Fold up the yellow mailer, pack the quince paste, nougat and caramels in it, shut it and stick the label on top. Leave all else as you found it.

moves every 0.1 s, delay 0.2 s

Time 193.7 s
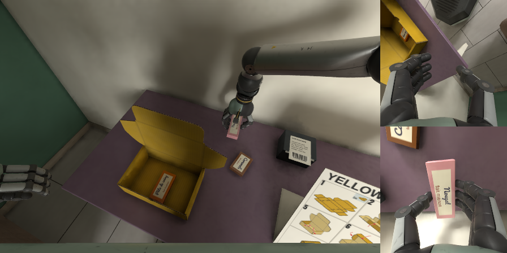C552 R549647365500600500406500535040t500471644i523528646m500529646r477529646e592540314 L396618285540591514415542469050t500535645i523467647m500467646r477467646e361543201 E500552

R510497459500502499500
R511497451499502499500e527494485
R511498449499502500500e526495484
R511498448499502499500e526497483
R511498448499502499500e524499483
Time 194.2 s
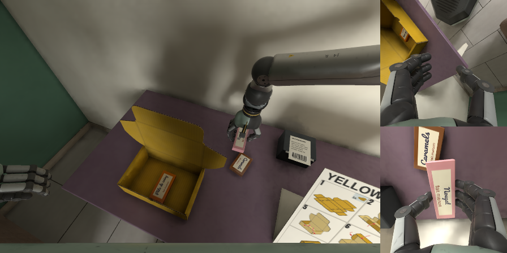C552 R554646343501600500407501538040t500471644i523528646m500529646r477529646e605538307 L396619285540591514415542469050t500535645i523467647m500467646r477467646e361543201 E500552

R510498448e522500483
R507498449499501499500e516500487
R503499448498501498500e510501492
R496500451497501497500e498501502
R490501455496500497500e488501510
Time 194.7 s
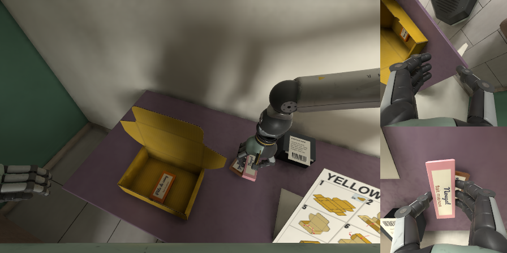C552 R557646318503600499408503540040t500471644i523528646m500529646r477529646e615538299 L395619285540591514415542469050t500535645i523467647m500467646r477467646e361543201 E500552

R484502457496499496500e477502519
R480502459496499496500e468502524
R477501461496499497500
R475499464497499497500
R471494472499499499500
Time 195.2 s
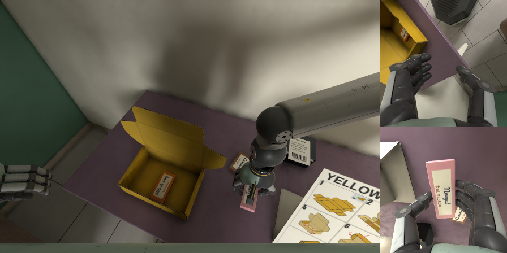C552 R548647292510599492409513539040t500471644i523528646m500529646r477529646e603540309 L396619285540591514415542469050t500535645i523467647m500467646r477467646e361543201 E500552

R467489483500499502500
R466485493502499504500
R466482500504500505500
R467481502504500505500e476484504
R467483504504500505500e478485503
